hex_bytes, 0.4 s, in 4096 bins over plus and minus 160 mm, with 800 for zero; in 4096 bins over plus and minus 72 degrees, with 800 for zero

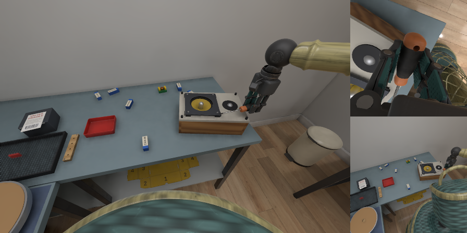R 347 414 466, -1 100 -1, 25 -1 -97, 32. Base. Head 3 46. Camera 569, 0 72 70, 100 0 0

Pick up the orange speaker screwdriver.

86E82A9458007F883CFFF800800800800800
